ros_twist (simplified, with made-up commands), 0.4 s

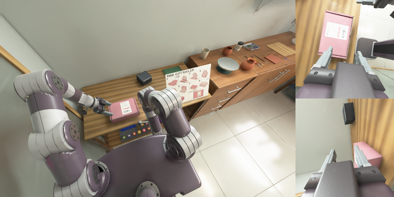R 418 -156 902, 99 1 -14, -14 -4 -99, 60. L 451 99 946, 0 -49 -87, -100 2 -1, 75. Base. Head -20 56. Camera 10 -24 1639, 52 -19 -83, -34 -94 0

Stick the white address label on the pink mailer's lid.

finished: true
